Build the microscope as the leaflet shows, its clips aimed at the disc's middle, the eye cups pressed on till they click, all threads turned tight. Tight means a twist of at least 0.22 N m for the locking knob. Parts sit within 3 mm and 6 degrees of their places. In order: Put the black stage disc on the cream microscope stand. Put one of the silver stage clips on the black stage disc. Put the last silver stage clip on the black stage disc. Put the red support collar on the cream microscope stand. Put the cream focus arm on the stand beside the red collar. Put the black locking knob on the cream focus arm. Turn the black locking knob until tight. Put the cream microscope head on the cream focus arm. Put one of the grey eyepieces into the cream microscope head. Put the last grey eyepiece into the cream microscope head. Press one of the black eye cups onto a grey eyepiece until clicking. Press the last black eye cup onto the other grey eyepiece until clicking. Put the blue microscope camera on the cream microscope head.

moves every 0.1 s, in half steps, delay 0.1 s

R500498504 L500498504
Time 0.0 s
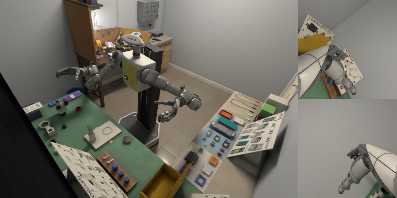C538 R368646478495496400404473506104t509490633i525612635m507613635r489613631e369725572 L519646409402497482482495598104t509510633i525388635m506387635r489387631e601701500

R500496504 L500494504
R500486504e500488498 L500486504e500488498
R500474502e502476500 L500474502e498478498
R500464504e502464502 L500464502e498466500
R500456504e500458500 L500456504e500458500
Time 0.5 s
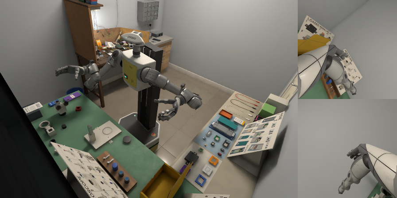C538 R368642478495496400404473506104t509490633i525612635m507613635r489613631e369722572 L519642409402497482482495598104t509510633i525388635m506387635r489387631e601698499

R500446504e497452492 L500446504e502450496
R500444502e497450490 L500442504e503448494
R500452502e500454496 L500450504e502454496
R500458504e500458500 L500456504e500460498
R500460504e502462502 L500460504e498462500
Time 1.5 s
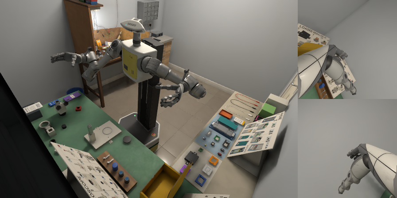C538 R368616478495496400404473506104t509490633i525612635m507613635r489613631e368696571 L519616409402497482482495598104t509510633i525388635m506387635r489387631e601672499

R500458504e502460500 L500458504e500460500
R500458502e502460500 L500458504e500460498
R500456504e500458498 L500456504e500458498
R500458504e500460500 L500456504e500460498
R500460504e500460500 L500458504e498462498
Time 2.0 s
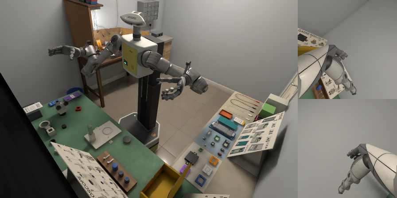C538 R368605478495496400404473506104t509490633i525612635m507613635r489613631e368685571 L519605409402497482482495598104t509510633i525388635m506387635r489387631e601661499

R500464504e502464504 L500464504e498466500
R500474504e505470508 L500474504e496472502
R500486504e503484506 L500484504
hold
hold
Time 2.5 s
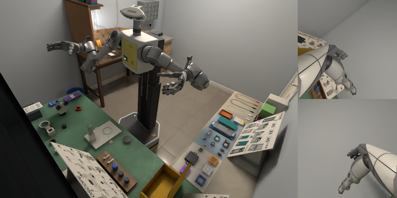C538 R368600478495496400404473506104t509490633i525612635m507613635r489613631e369679573 L519600409402497482482495598104t509510633i525388635m506387635r489387631e600655500

hold
hold
hold
L496496504500500502500
L488494503503504506500
L472488503508512515500
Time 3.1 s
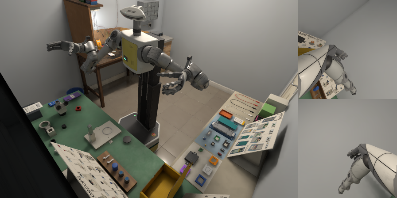C538 R368600478495496400404473506104t509490633i525612635m507613635r489613631e369679572 L518599409402495483483494598104t509510633i525388635m506387635r489387631e600655499

R500498502 L454482503513520527500e484512460
L436476505518528536500e478514446
L424466506527534545500e471516433
L420456503538540554500e463516422
L419448499549546563500e456514414
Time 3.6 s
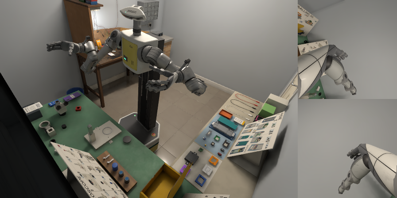C538 R368600478495496400404473506104t509490633i525612635m507613635r489613631e369679572 L500590410408460505518471594104t509510633i525388635m506387635r489387631e593658483

L420444489562550570500e450512411
L423446474576552572500e444506410
L421454456592554572500e437498406
L412468435606556569500e431490405
L403486418616556564500e428482407
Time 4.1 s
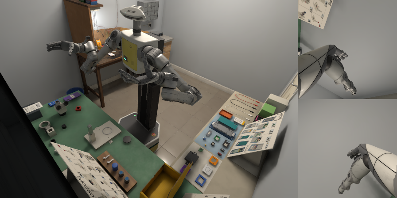C538 R368600478495496400404473506104t509490633i525612635m507613635r489613631e369679572 L480576399454412486581452534104t509510633i525388635m506387635r489387631e577659458

L391510407627552559500
L383536404634548550500
L376558411635542540500
L373576425634534532500e428450429
L378590449631524522500e431450439
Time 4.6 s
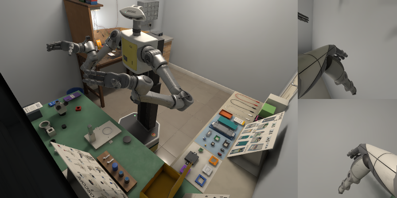C538 R368600478495496400404473506104t509490633i525612635m507613635r489613631e369679572 L451587373467452419593497464104t509510633i525388635m506387635r489387631e560653440

L382600473628518514500e440442446
L397604493621510507500e444434452
L415600509613502500500e449434459
L434592523602496495500e456434467
L453584533592490492500e465436474
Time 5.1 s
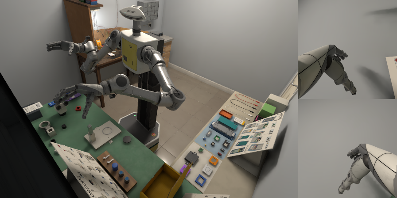C538 R368600478495496400404473506104t509490633i525612635m507613635r489613631e369679572 L420621369461554426589544485104t509510633i525388635m506387635r489387631e540637425

L472572535579486489500e470444479
L484558536567486489500e474454485
L492546533555486488500e479458488
L499532528541486489500e479470490
L502520522529490491500e485478494
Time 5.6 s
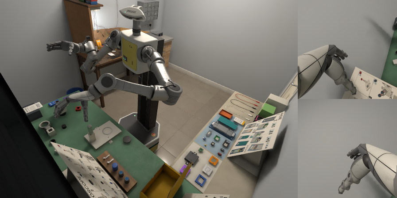C538 R368600478495496400404473506104t509490633i525612635m507613635r489613631e369679572 L417638379477591464592532522104t509510633i525388635m506387635r489387631e534625421

L502512516519494494500e487488495
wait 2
L500496504500500500500
hold
L500498504
Lr500503500
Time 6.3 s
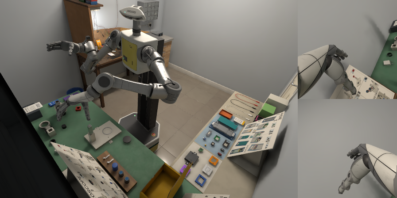C538 R368600478495496400404473506104t509490633i525612635m507613635r489613631e369679572 L417641381480594472592527527104t509510633i525388635m506387635r489387631e533623421

Lr499527500
Li501500500r499558481
Lr500562454
Lr501537446
Lr502512464
Lr501502487
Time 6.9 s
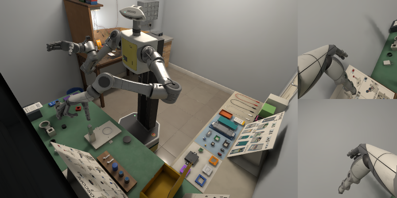C538 R368600478495496400404473506104t509490633i525612635m507613635r489613631e369679572 L417641381480594472592527527104t509510633i526388635m506387635r488456582e533623421

Lr501501493
L505498506t501496501i500503501m500502500
L520502516494500503500t501493501i500506501m500506500
L535512528490500505500t502490500i500509500m500509500
L547536539496500502500t502490500i500510500m500510500
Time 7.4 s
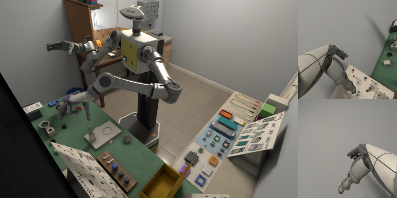C538 R368600478495496400404473506104t509490633i525612635m507613635r489613631e369679572 L419641381480593471592528527100t509506634i526391636m506390635r490457571e536623422

L553560543504500498500t502491500i500509499m500510500
L557578546509500493500t501496500i500504500m500505500
L558586548511500491500t501497500i500504500m500505500
L558588550513500491500t500496500m500502500
L560588550513500493500t500488500i500506500m500506500r500499498
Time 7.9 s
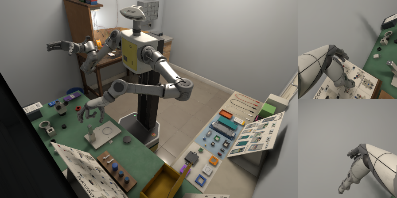C538 R368600478495496400404473506104t509490633i525612635m507613635r489613631e369679572 L435660394483595474593524528075t511494634i526403636m506403635r490457571e556623430

L560588550513500493500t500499500i500501500m500501500r500499500
L560588550513500491500t500503500r500500501
L560588550513500491500
L560586550513500491500
L560586550513500491500
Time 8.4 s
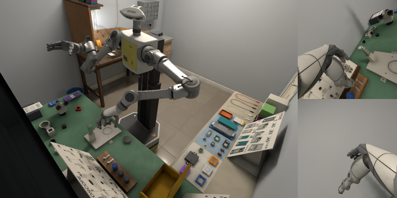C538 R368600478495496400404473506104t509490633i525612635m507613635r489613631e369679572 L451685407490598485594514530071t511493634i526405636m506405635r490457571e567625438

L560588550513500491500
L560588548513500491500
L555584546511500493500
L547576539509500493500
L538568532507500493500
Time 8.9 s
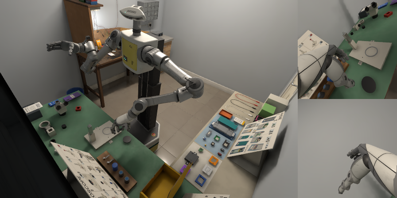C538 R368600478495496400404473506104t509490633i525612635m507613635r489613631e369679572 L467709419497600496595504531072t511493634i526405636m506405635r490457571e575632445

L522558522506500495500
L511550513
L505542508
L502532504
L502518502
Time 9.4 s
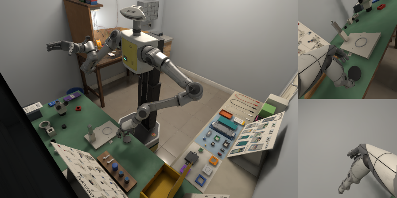C538 R368600478495496400404473506104t509490633i525612635m507613635r489613631e369679572 L472723423500600500595500531072t511493634i526405636m506405635r490457571e576641448

L500508502
hold
L500500502
hold
hold
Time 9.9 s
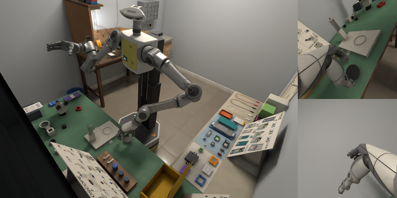C538 R368600478495496400404473506104t509490633i525612635m507613635r489613631e369679572 L472726423500600500595500531072t511493634i526405636m506405635r490457571e576643449

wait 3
L500496504
L501496506
hold
hold
L500500502
L500512500
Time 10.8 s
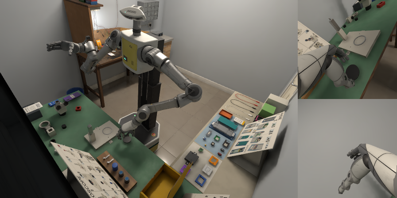C538 R368600478495496400404473506104t509490633i525612635m507613635r489613631e369679572 L472726423500600500595500531072t511493634i526405636m506405635r490457571e576644449

L502528498500502500500
L502534500
L500528502
L500516502
hold
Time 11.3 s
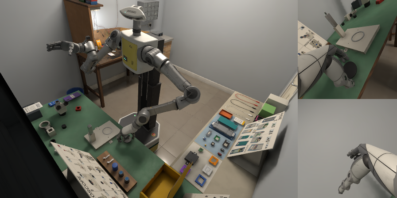C538 R368600478495496400404473506104t509490633i525612635m507613635r489613631e369679572 L472734423500600500595500531072t511493634i526405636m506405635r490457571e575649450

hold
Lt500499500i500501500m500502500
Lt501495500i500505500m500505500
Lt501492500i500508500m500508500
Lt502490500i500510500m500510500
Lt502489500i500510500m500511500
Lt500499500i500501500m500501500
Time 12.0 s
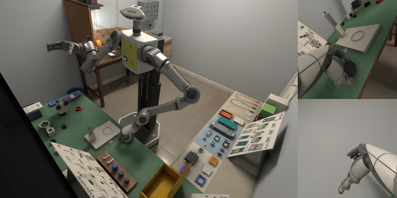C538 R368600478495496400404473506104t509490633i525612635m507613635r489613631e369679572 L472734423500600500595500531055t513485634i526414636m506414635r490457571e575649450

Lt500494499i499501499m500501499r500500498
Lt501487498i499503499m500503498r500500497
Lt501486498i499505499m500505498r500500497
Lt501486499i500509500m500509499r500500497
Lt500486499r500500497
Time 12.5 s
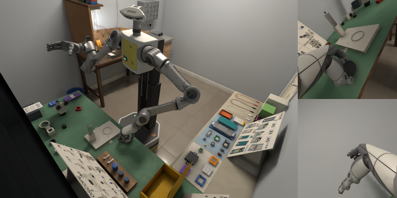C538 R368600478495496400404473506104t509490633i525612635m507613635r489613631e369679572 L472734423500600500595500531054t513483634i525414635m506413635r490457569e575649450

Lt500486498i499509499r500500497
Lt501485498i499507499r500500497
L500494502t501485498r500499497
L500480502t501485498m500507498r500499497
L500462504t501485498r500499497
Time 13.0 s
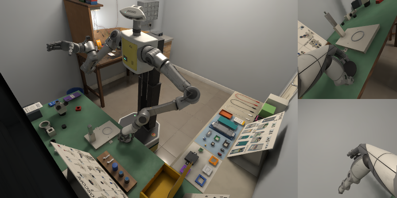C538 R368600478495496400404473506104t509490633i525612635m507613635r489613631e369679572 L472733423500600500595500531053t513484634i526415635m506415635r490456564e575649450

L498438504t501485498
L494424505t501485498r499499498
L467428516t501485498r499498499
L439444529t501485498
L416468537t501485498
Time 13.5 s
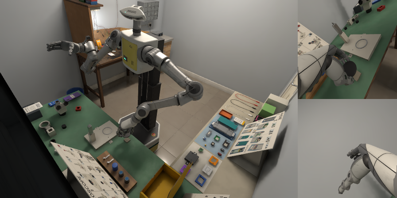C538 R368600478495496400404473506104t509490633i525612635m507613635r489613631e369679572 L467717425500600500595500531053t513484634i526415635m506415635r489454560e573640445

L402488541t500485498
L398496543t500485498
L402498541t500485498
L418504537t500485498
L437514529t500485498
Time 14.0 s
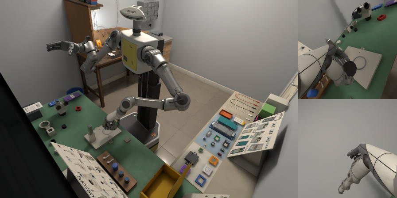C538 R368600478495496400404473506104t509490633i525612635m507613635r489613631e369679572 L444715434500600500595500531053t513484634i526415635m506415635r489454560e556658440

L460528520500500502500t500485498
L479538512t500485498
L493538507t500485498
L500534504t500485498
L502520502t500485498
